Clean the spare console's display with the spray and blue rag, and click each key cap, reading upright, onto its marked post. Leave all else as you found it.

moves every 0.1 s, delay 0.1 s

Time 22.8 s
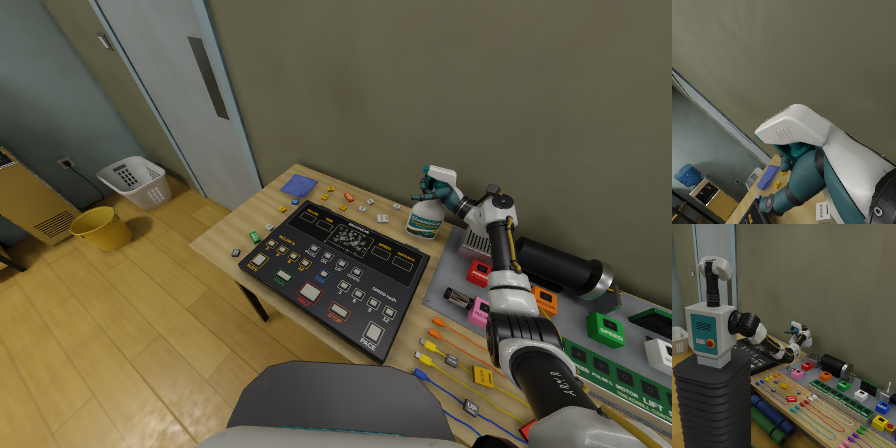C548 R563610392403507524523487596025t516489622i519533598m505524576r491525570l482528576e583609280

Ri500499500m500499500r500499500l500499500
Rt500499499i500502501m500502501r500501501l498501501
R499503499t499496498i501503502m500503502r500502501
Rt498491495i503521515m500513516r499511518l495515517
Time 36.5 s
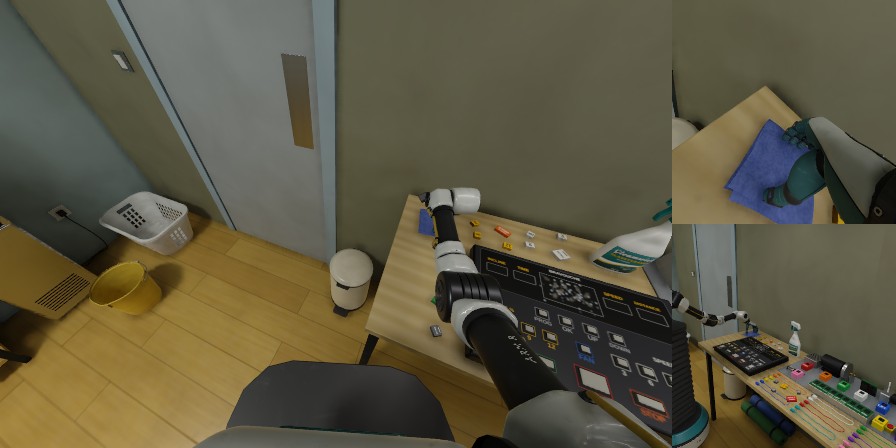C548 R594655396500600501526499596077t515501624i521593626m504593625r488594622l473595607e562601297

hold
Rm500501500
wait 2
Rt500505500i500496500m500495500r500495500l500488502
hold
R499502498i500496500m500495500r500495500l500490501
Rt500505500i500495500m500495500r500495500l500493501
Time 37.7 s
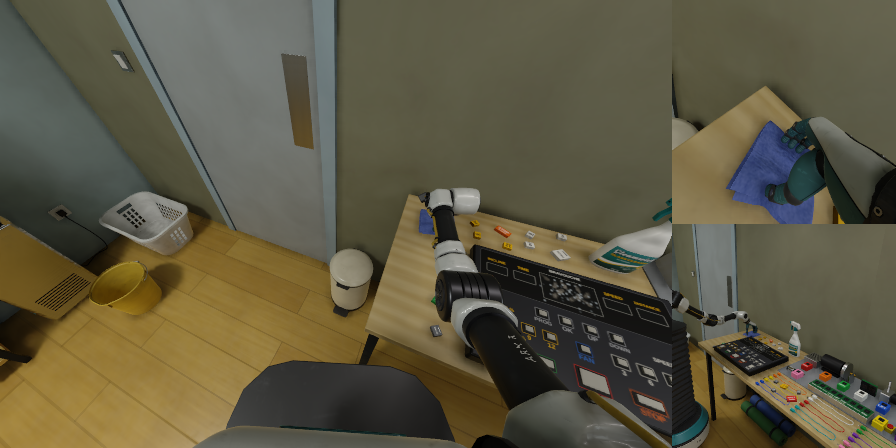C548 R594656396500600501526499596063t515507624i521586625m504584625r488583622l473575609e562601297

R499502497t500505500i500495500m500495500r500495500
Rt500506500i500495500m500495500r500495500l500495500
Ri500495500m500495500r500495500l500495500
Rt500506500i500495500m500495500r500495500l500495500
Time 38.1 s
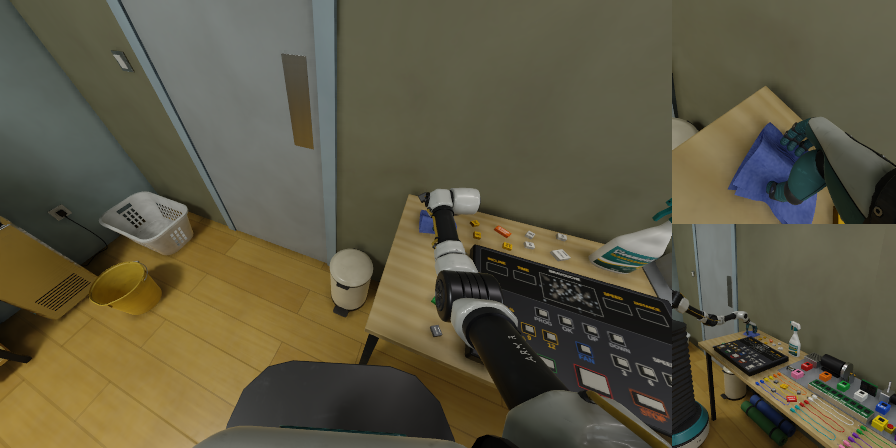C548 R594656396500600501526499596055t515511624i521582625m504580625r488577622l472569609e562601297

R499503498t500505500i500495500m500495500r500495500l500495500
Rt500506500i500495500m500495500r500495500l500495500
R499502497i500495500m500495500r500495500l500495500
Rt501506500i500495500m500496500r500495500l500495500
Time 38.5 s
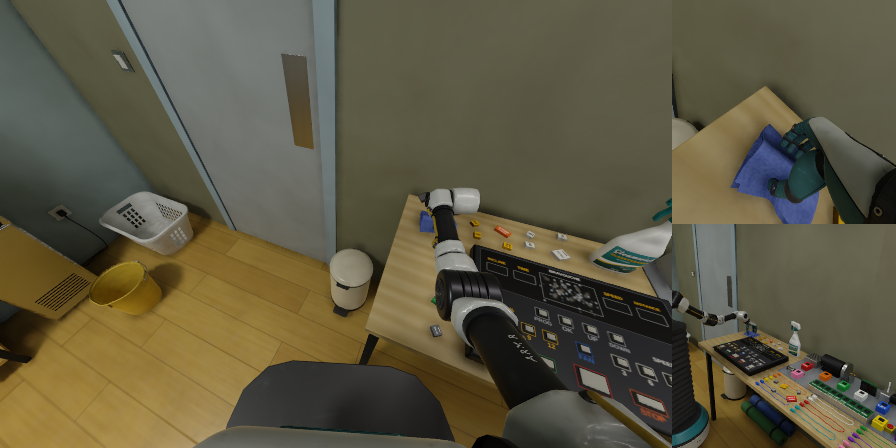C548 R594656396500600501526499596045t514515624i521576625m504574625r488570622l472562609e562601297

Rt501506500i500495500m500496500r500495500l500495500
Rt501506500i500495500m500496500r500495500l500495500
Rt500506500i500495500m500496500r500495500l500495500
Rt500506500i500495500m500496500r500495500l500495500
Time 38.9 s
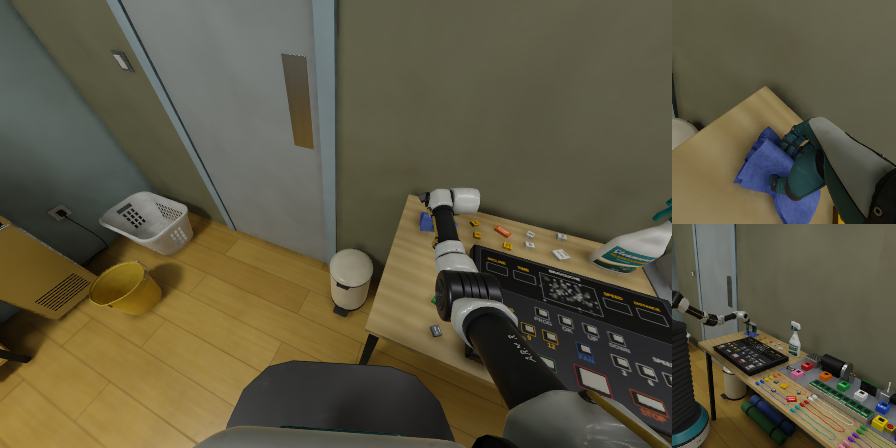C548 R594656396500600501526499597036t515520624i521572625m504570625r488565622l472556609e562601297

Rt500506500i500495500m500496500r500494500l500495500
Rt500506500i500494500m500496500r500494500l501495500
Rt500507500i500494500m500496501r500494500
Rt500507500i500494500m500496501r500494500
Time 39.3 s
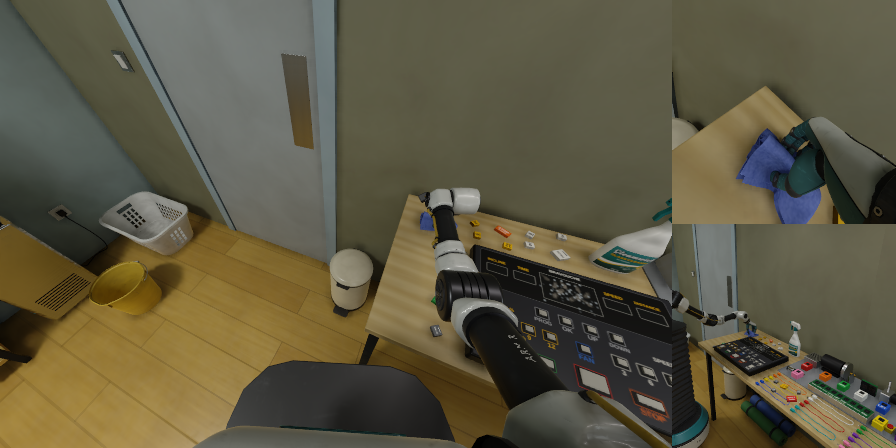C548 R594656396500600501526499596024t515526625i521566626m504565625r488557622l473549609e562601297

Rt500507499i500493499m500495500r500494499
Rt500508499i500493499m500494499r500494499
Rt500508500i500493500m500494500r500494499
Rt500502500r500495500
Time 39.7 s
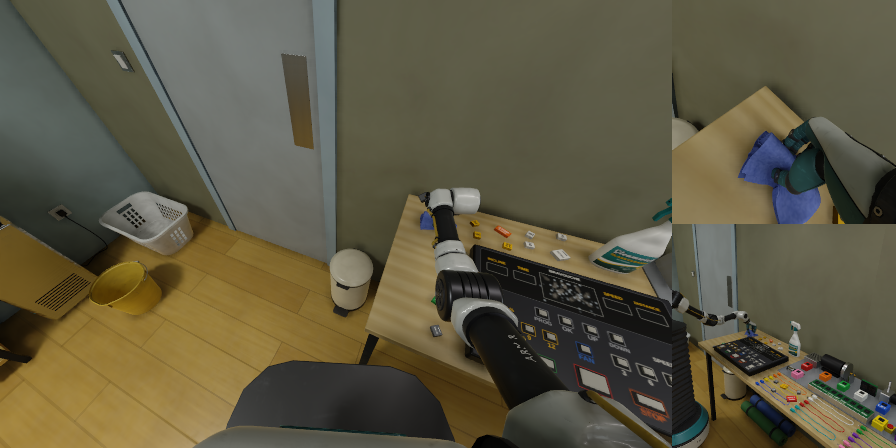C548 R594656396500600501526499596016t514529625i521561626m504560625r488551622l473549609e562601297

Ri500493499m500495500
R499503497i500491499m500493499
Ri500491499
Ri500497499m500493499
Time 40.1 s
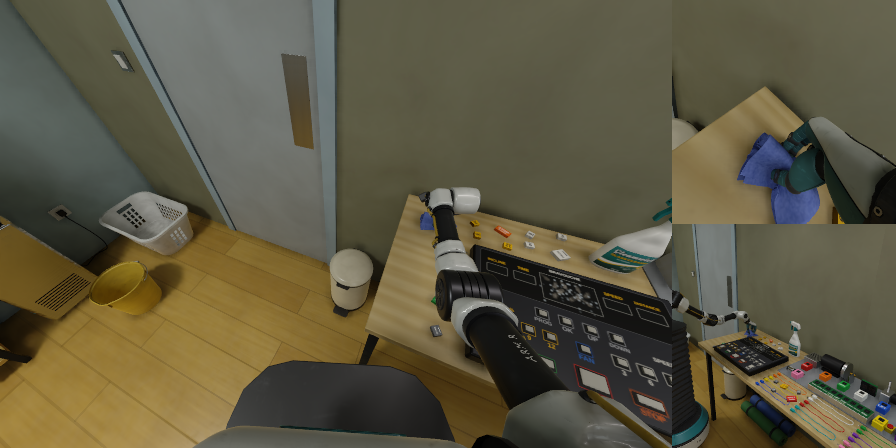C548 R594655396500600501526499596014t515527626i521555627m504555626r487548622l473549609e562601297

Ri500499499m500493499
Ri500500499m500495499
Rt502523494i499487496m500495497
R499503496t504538486i498480491m500491494
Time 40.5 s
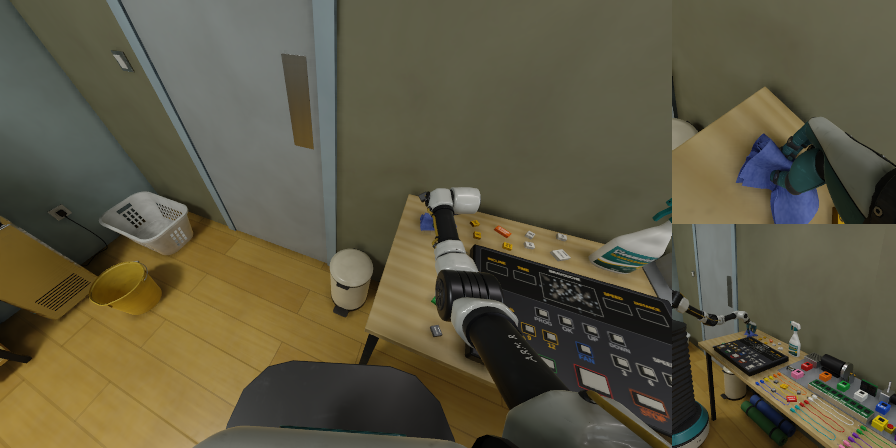C548 R594655396500600501526499596012t515525626i521552626m504552627r487547622l473549609e562601297

Rt506548477i498475487m501488492
R499502497m501488493
hold
hold
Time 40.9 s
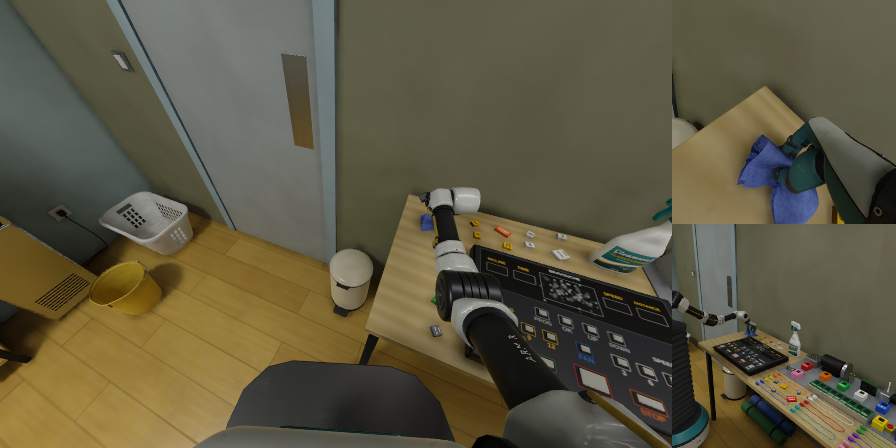C548 R594655396500600501526499596008t514530625i521552626m503552626r487548622l473549609e562601297

Rt506545478i497474487m502487494
Ri497473487
hold
R499502497499500500500t506546477
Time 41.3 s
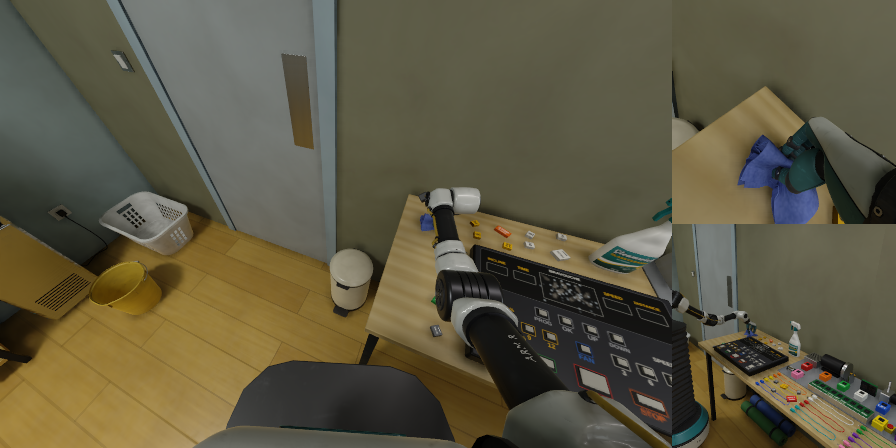C548 R594655396500600501526499597007t514529625i521551626m501551626r487548622l473549609e562601297

Rm504487493
R499498499500500500500
R499495498
R499492497499500500500
R500483497
R500471499
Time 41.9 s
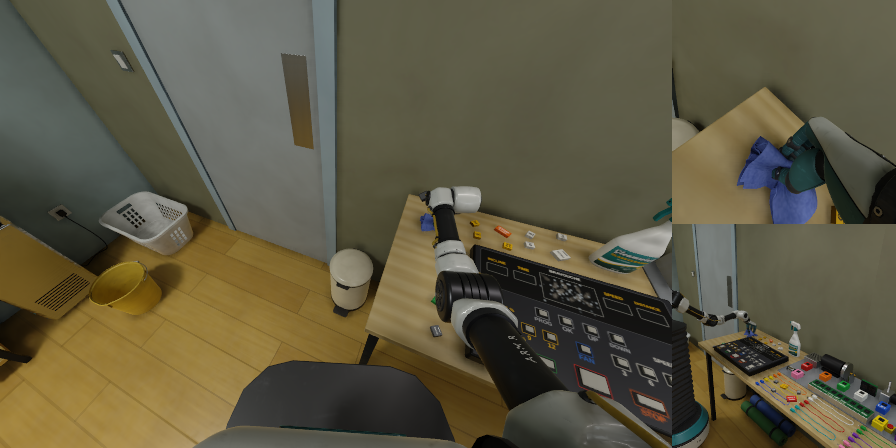C548 R594654396500600500526500597007t514529625i521551626m501551626r487548622l473549609e562602297

R499461499
R499456499
R500456498
R503459495500502500500
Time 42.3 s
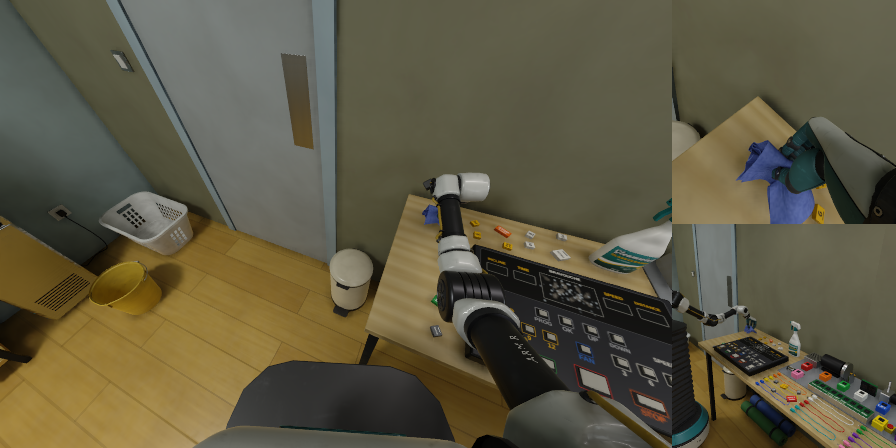C548 R594641395500600500526500597007t514529625i521551626m501551626r487548622l473549609e563601297

R516468482500509500500
R531477468500517500500
R542488458499523500500t507547477
R545494454499524500500
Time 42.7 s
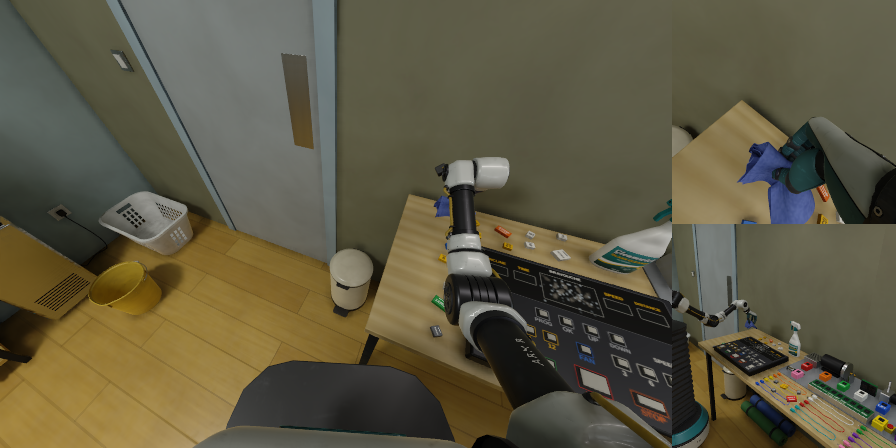C548 R603628387500600500541500591007t513529625i521551626m501551626r487548622l473549609e570605291

R545498454500525500500
R544498454500525500500
R544498454499525500500
R544498454499525500500t509547477
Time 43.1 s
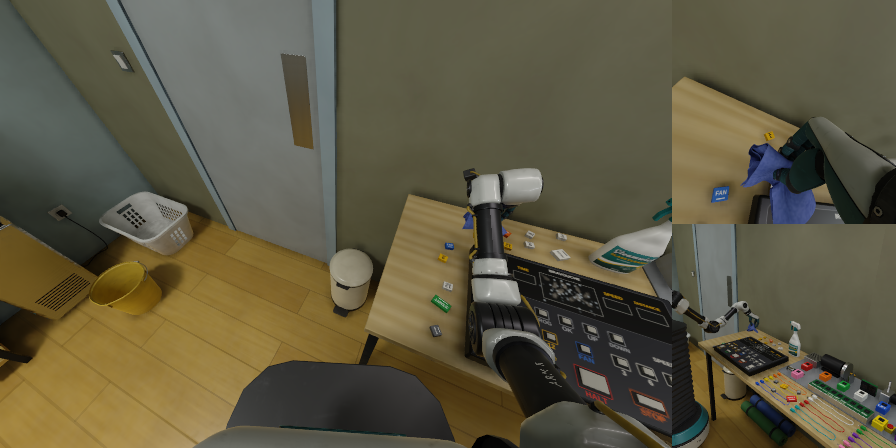C548 R621628369500600500569500572007t511529625i521550626m501551626r487549622l473549609e581610280

R545498454499525500500
R545498454500525500500
R545498453500525499500
R544498454499524499500
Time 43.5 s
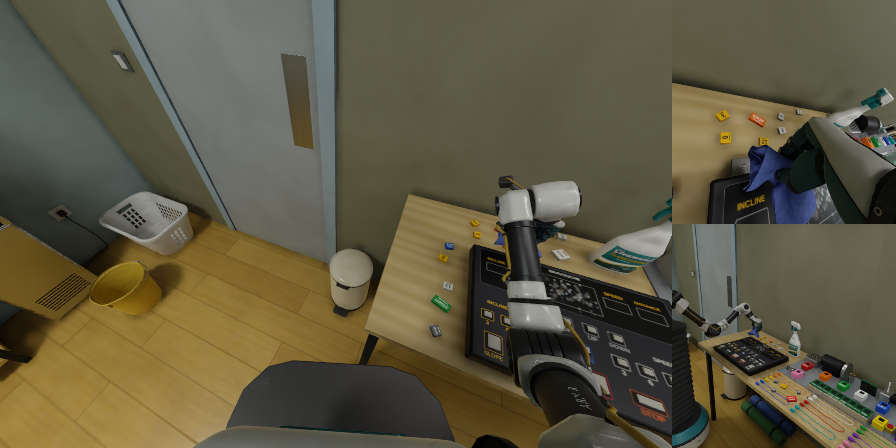C548 R637628353500600500588500548006t509529625i521550626m501552626r487549623l473549609e591610271

R545497453499525500500
R544497454500525500500r502492496
R544498454500525500500
R543498455499524500500
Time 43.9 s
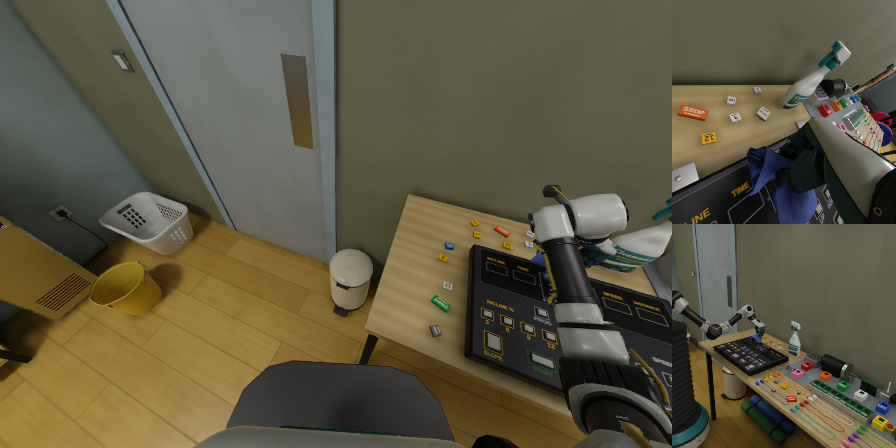C548 R657627333500600500599500513006t507529625i521549625m501552626r487549622l473549609e607602256

R535500463499520500500r501494497
R524502473500515500500
R512504486500508500500
R504504495
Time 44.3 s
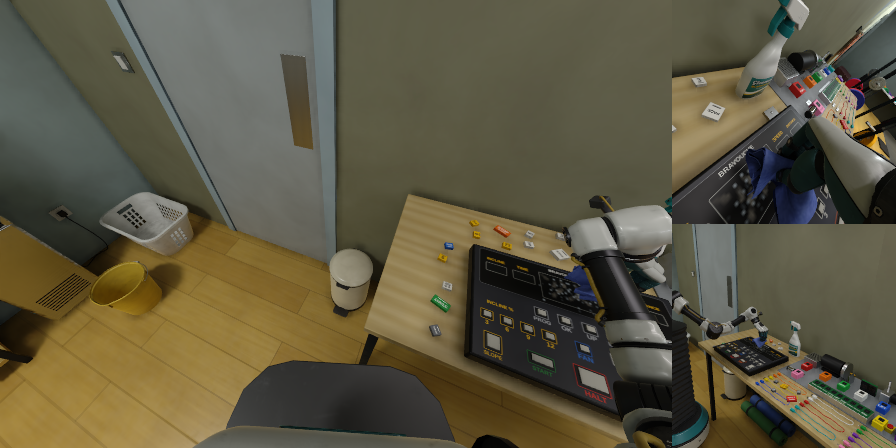C548 R669628321499600500599501489006t507529624i521548625m501552626r487549622l473549609e612597251

hold
hold
hold
R499498499
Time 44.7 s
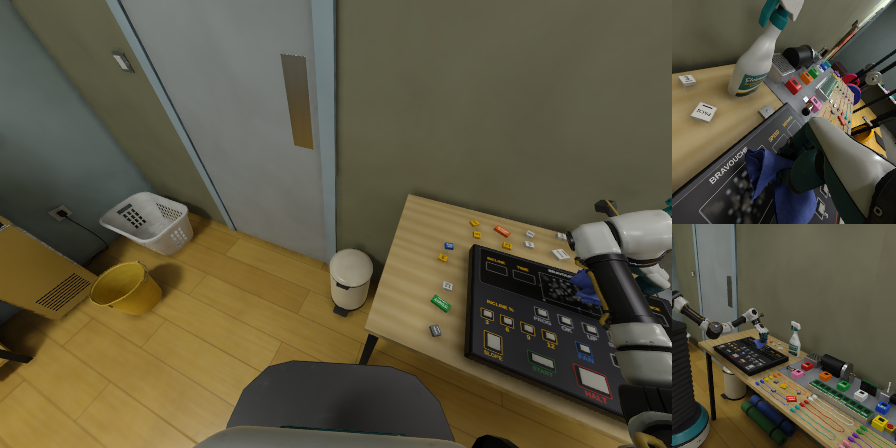C548 R670630320499600499599500487006t506529624i521548625m501552626r487549622l473549609e612597250

hold
R499498499500501499500
hold
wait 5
R498506499
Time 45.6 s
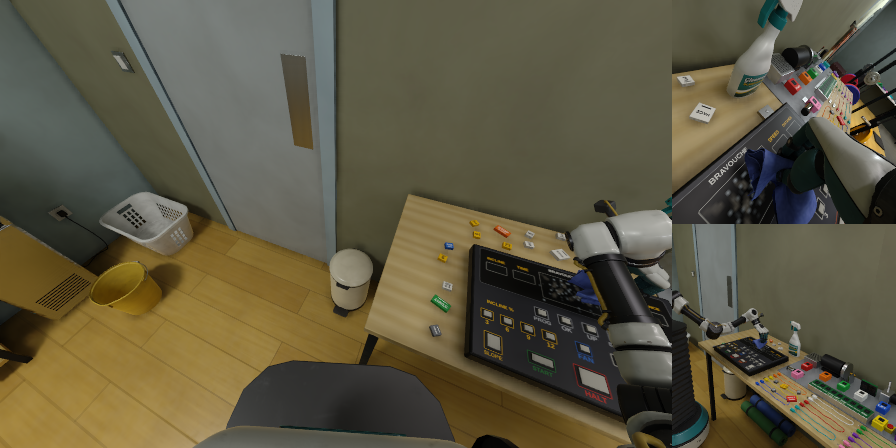C548 R670630320500600499599500486006t506530624i521548625m501552626r487549622l473549609e612597250

R498515499
R497524499
R497527500
R498522500501500500500
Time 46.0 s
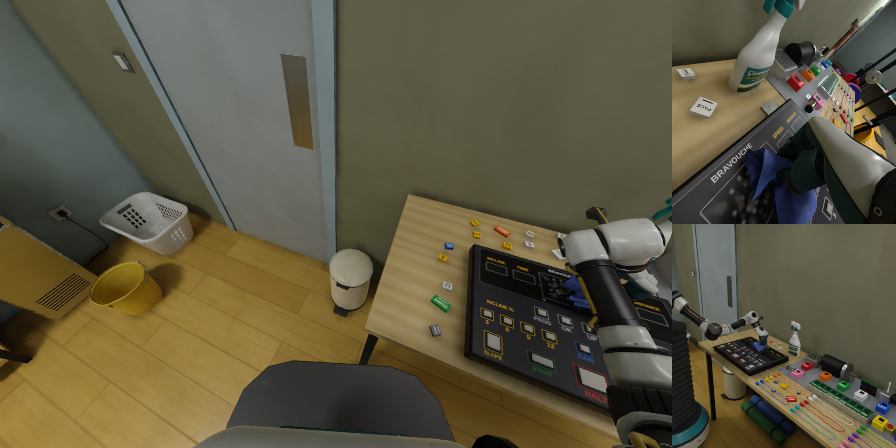C548 R670637320500600499599500486006t506529624i521548625m501552626r487549622l473549609e611600250

R498513499
R499505499
hold
hold
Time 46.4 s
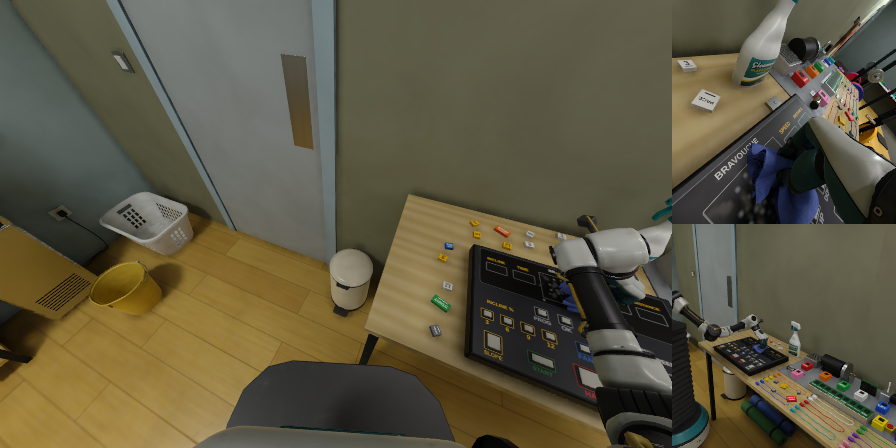C548 R670642320500600500599500486006t506530624i521548625m501552626r487549622l473549609e609602250

R498501500
R493502502
R485502505
R474502510
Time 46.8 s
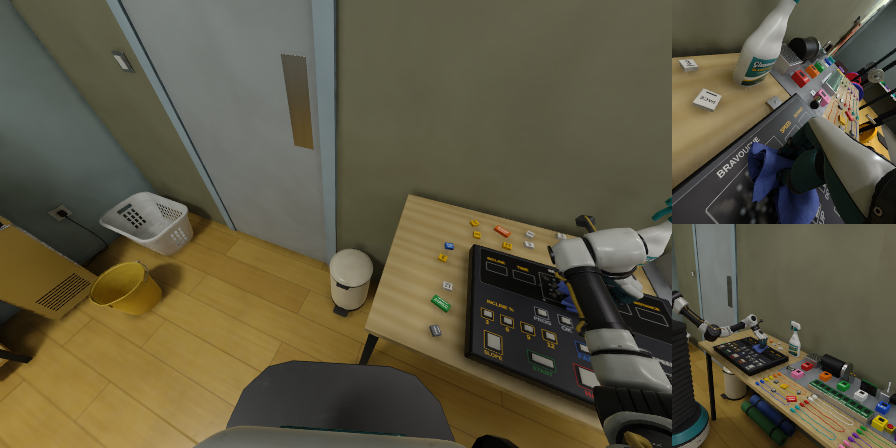C548 R669642320500600500599500486006t507530624i521548625m501552626r487549622l473549609e608603250

R464501515
R459502517
R461503518
R476503523
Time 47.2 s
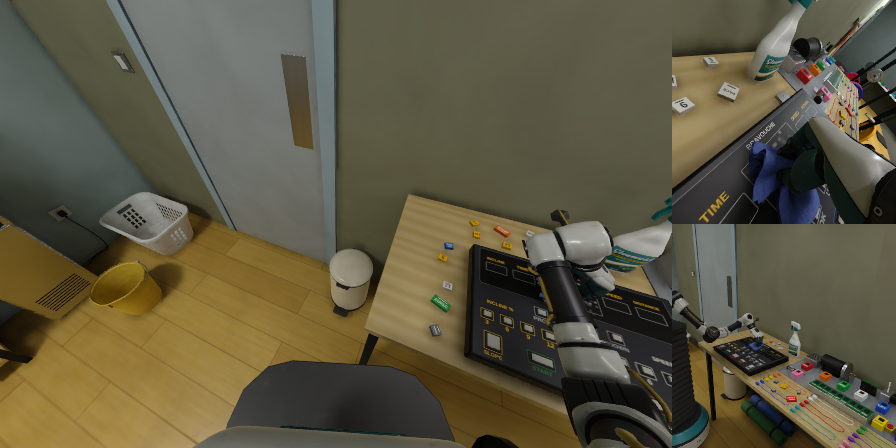C548 R655642327501600500599499486006t507530624i521548625m501552626r487549622l473549609e600610256

R494503525
R515503514
R530504498
R539503486
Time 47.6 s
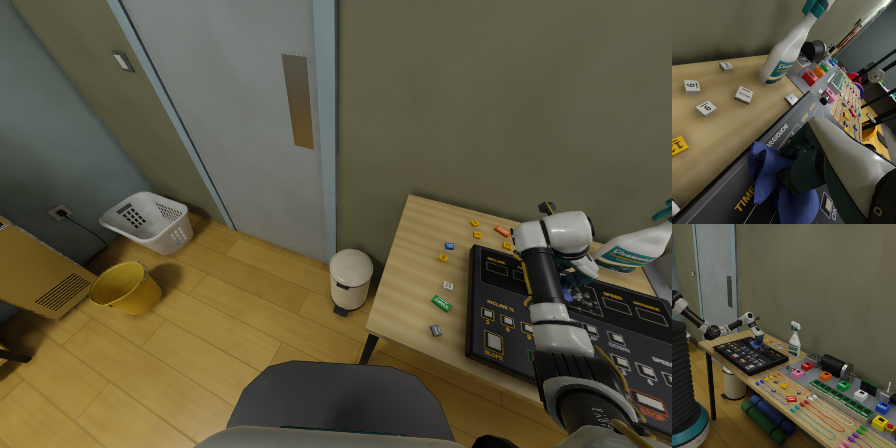C548 R659643332500600500599500486006t507529624i521548625m501552626r487548622l473549609e598608263

R540503481
R539504480
R535504478
R521503471
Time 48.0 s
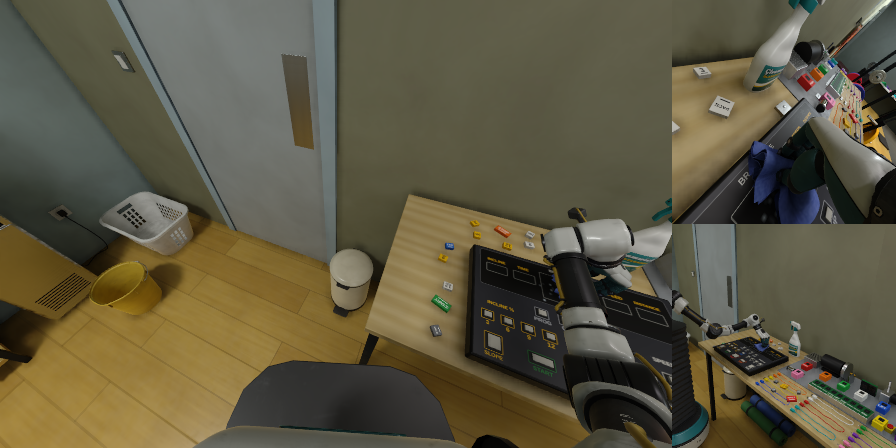C548 R674643325500600500599500486006t507529624i521548625m501552626r487548622l473549609e606603260

R503503465
R484503469
R471503480
R462503495
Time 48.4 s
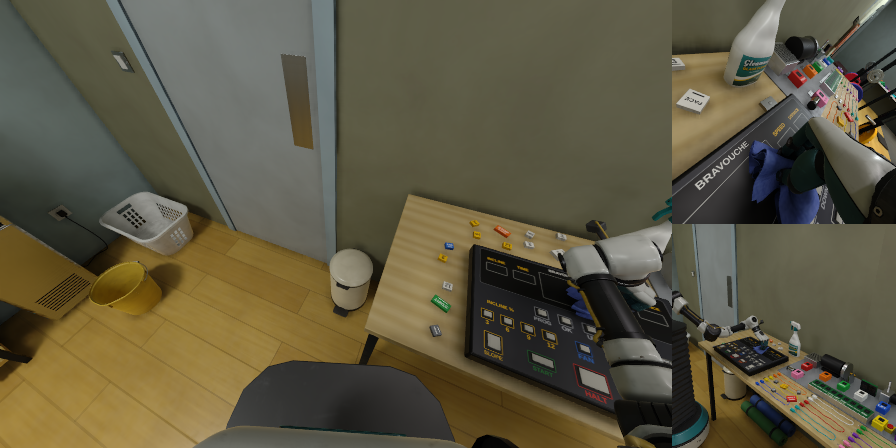C548 R672643316501600500599499487006t507530624i521548625m501552626r487548622l473549609e611600246

R458503508
R456503516
R458504519
R464504522
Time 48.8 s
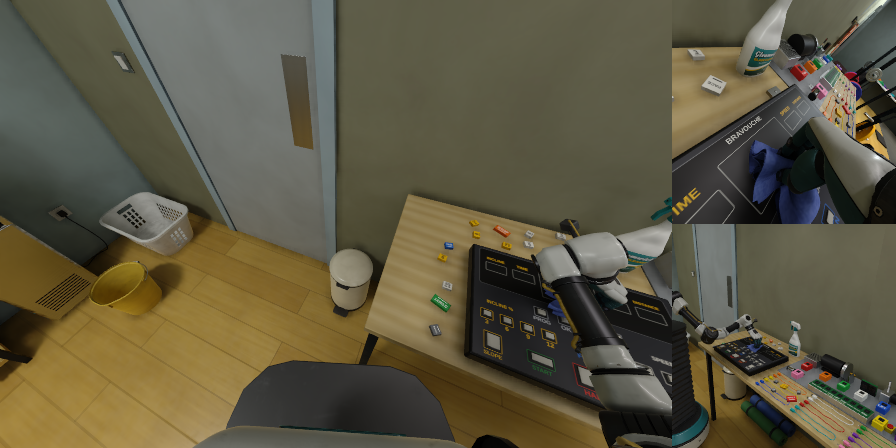C548 R655643319501600500599499486006t507530624i521549625m501552626r487548622l473549609e605607246

R474504523
R496504517
R519504506
R535504495
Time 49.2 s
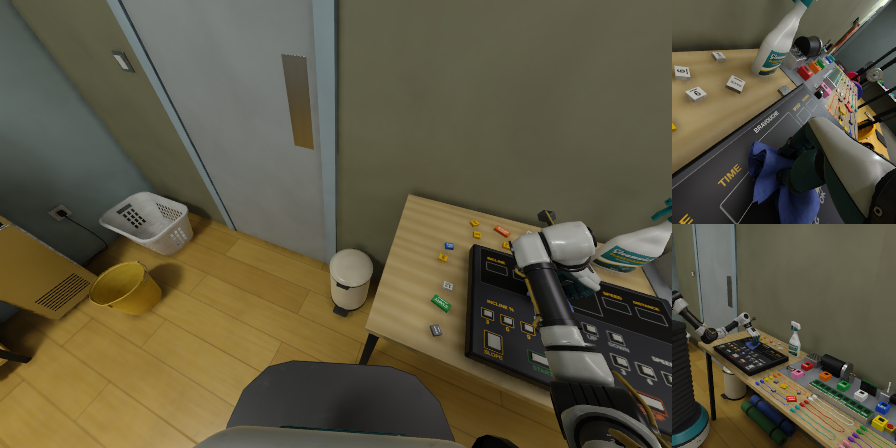C548 R652643325500600500599500486006t507530624i521548625m501552626r487548622l473549609e600611253

R541504487
R541504483
R539504483
R532503486
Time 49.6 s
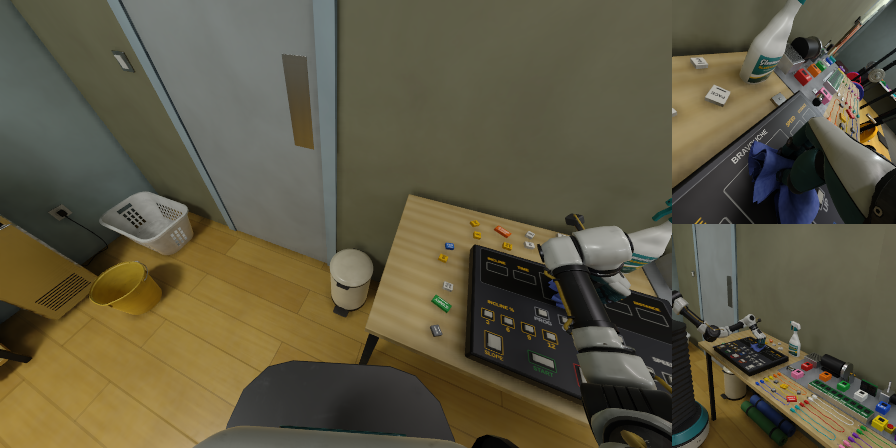C548 R669643321500600500599500487006t507529624i521548625m501552626r487548622l473549609e608603251

R524503489
R513503493
hold
hold
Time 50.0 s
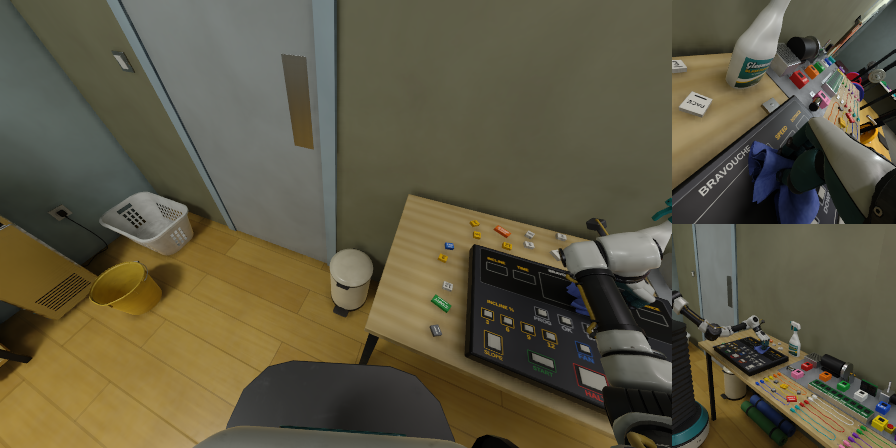C548 R675643318500600500599500487006t507529624i521548625m501552626r487548622l473549609e610601250

hold
R500494499
R500487499
R500476499
R497467500500500500500
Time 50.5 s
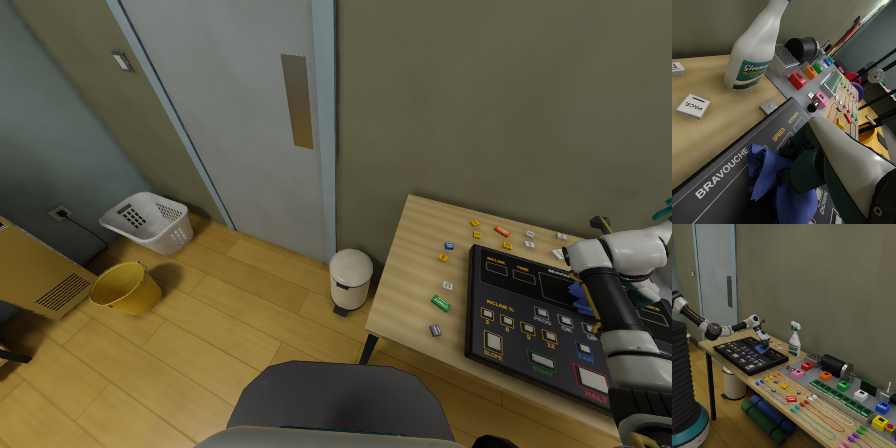C548 R675639318500600500599500486006t507530624i521548625m501552626r487548622l473549609e611599249

R492465505500497500500
R483471514500493500500
R470483527500486500500
R459493539500480500500
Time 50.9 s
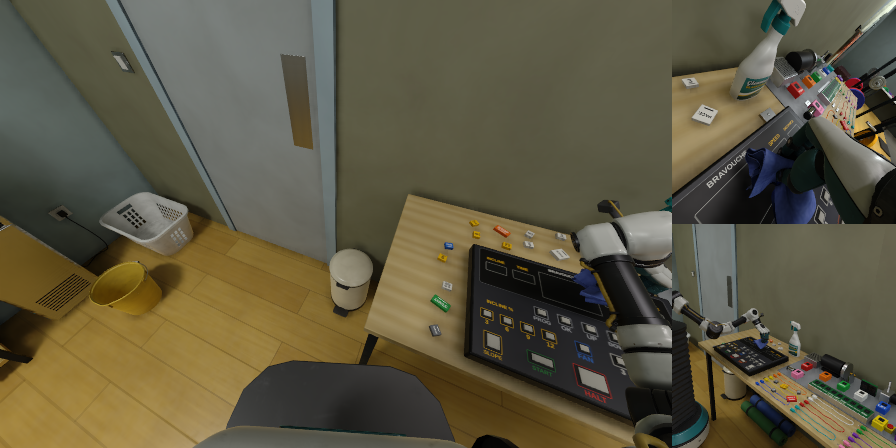C548 R669628323500600500600500496006t507530624i521549625m501552626r487548622l473549609e612597251

R452498546500476500500
R450499547500475500500
R451499546500475500500
R451498546500475500500
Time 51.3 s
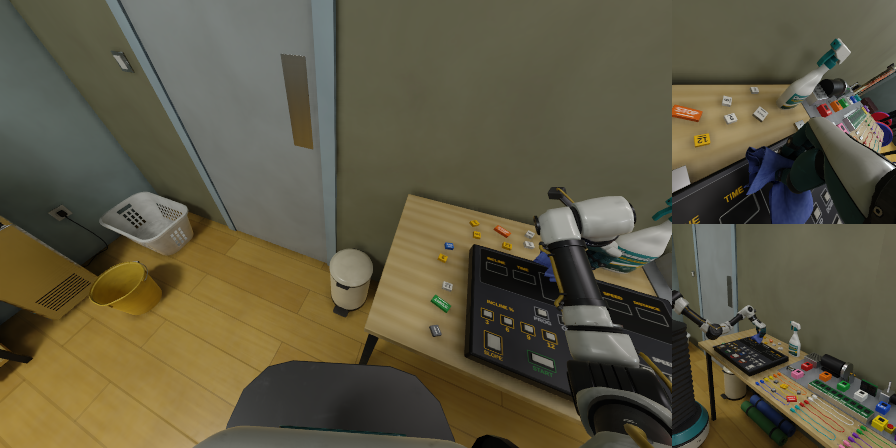C548 R653628339500600500597500525006t509530625i521549625m501552626r487547622l473549609e604604259

R451498546500475500500
R451498546500475500500
R451499546501476500500
R451498545501476500500r501496498
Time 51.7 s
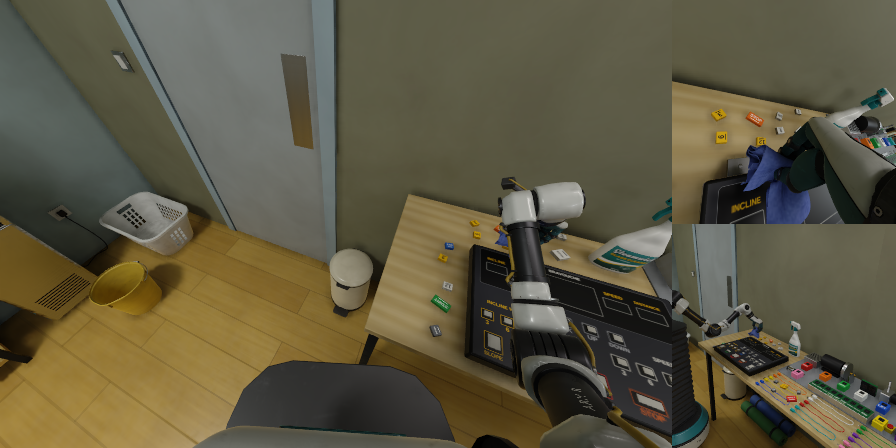C548 R634628358500600499583501556006t511530625i521550626m501552626r488546621l473549609e590609272

R451498545501476501500
R451498545500475500500
R451498545500475500500
R451498545501475500500
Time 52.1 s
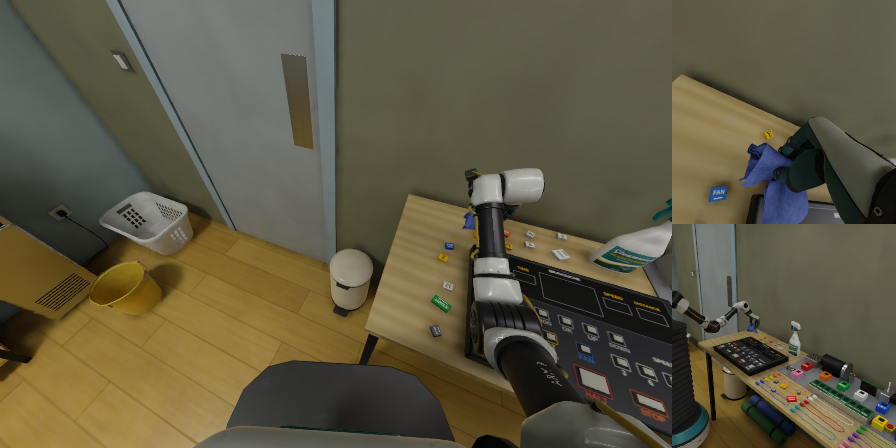C548 R615628376500600499560501580006t513530625i521551626m501552626r488544620l473549609e577608284

R451500545501475500500m504486493
R454504542501477500500
R467513529500484500500
R483521514500492500500
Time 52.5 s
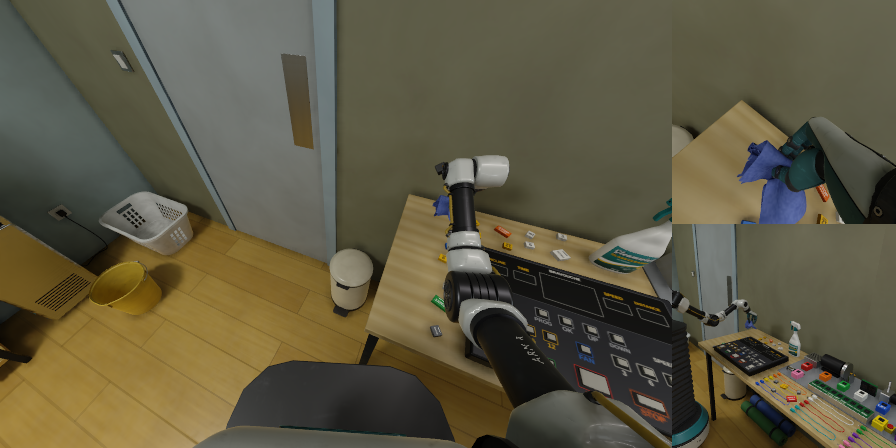C548 R597630393500600499531501595006t515531625i521552626m504552627r488543620l473549609e566601296

R495520503
R499512499501499500500
hold
R499500498
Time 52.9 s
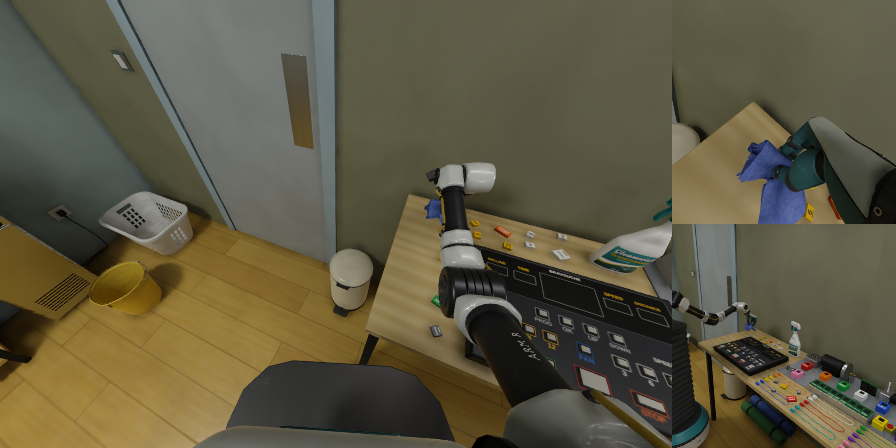C548 R594637396500600499526501596006t516531625i521552626m504552627r488543620l473549609e563599298

hold
hold
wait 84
R498505499
R498512499500499500500
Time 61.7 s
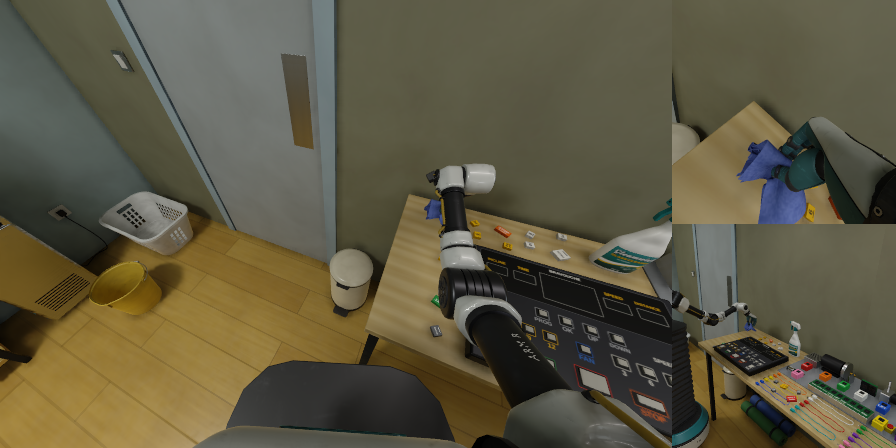C548 R595637396500600500527500596006t516531625i521552626m504552627r488543620l473549609e563600297

R498521498
R498525498
R498528498501500500500
R498526499
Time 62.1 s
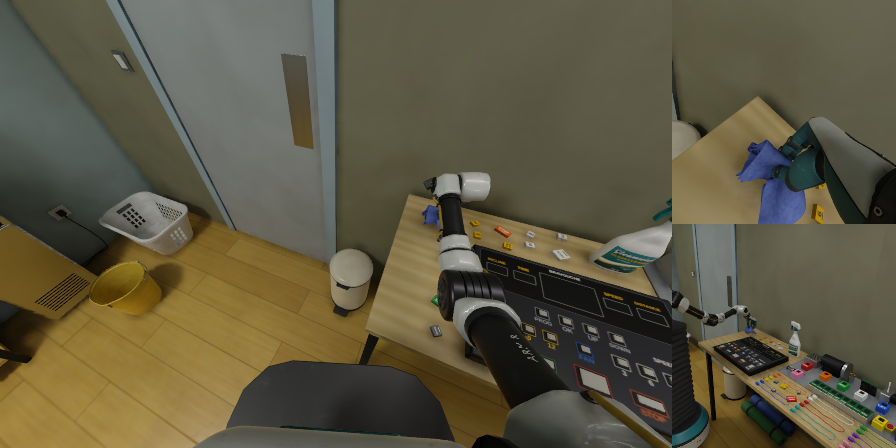C548 R594645395500600499526501597006t516531625i521552626m504552627r488543620l473549609e563601297

R499522499
R499515499
R499507499
hold
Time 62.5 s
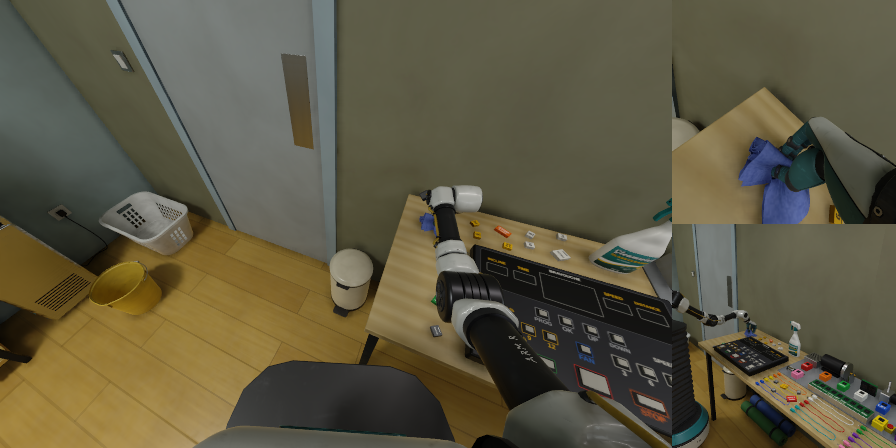C548 R594655396500600500526500597006t516531625i521552626m504552627r488543620l473549609e562601297

hold
hold
Rt504540481i497479490m501490494r499503501l498504501
Rt501515495i500503500m500510500r498520504l495516503
